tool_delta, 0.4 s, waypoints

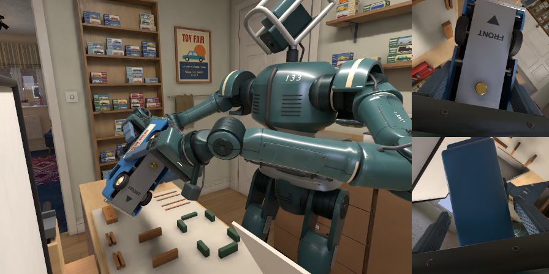R -146 147 538, 33 25 -91, 54 74 40, 96. L -137 170 484, -83 40 40, -54 -74 -39, 78. Base. Camera 390, 0 21 98, 100 2 0

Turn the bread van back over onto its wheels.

R499500524500500500500 L498501498500499500490 B500500500
